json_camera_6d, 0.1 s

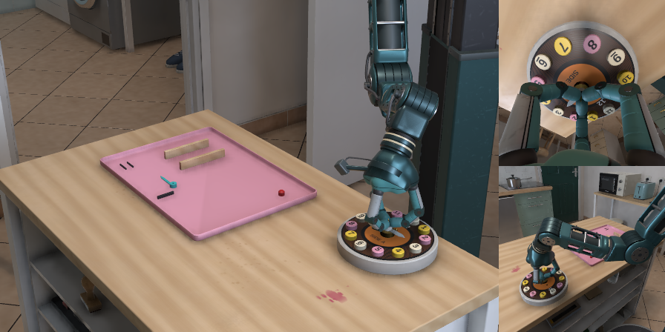R 262 118 1575, 1 91 42, 67 -32 67, 3, tips 0 -11 133, 8 5 133, -8 5 132. Base. Camera 860, -2 -89 -45
{"arm": {"position": [0.262, 0.118, 1.575], "rotation": [-0.741, -0.275, 0.612, 0.671, -0.320, 0.669], "gripper": 0.003, "thumb": [0.000, -0.011, 0.133], "index": [0.008, 0.005, 0.133], "middle": [-0.008, 0.005, 0.132]}, "base": [0.000, 0.000, 0.000]}

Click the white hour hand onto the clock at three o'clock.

{"arm": {"position": [0.263, 0.127, 1.586], "rotation": [-0.741, -0.290, 0.605, 0.671, -0.343, 0.657], "gripper": 0.000, "thumb": [0.000, -0.004, 0.130], "index": [-0.002, -0.001, 0.127], "middle": [0.002, -0.001, 0.126]}, "base": [0.000, 0.000, 0.000]}
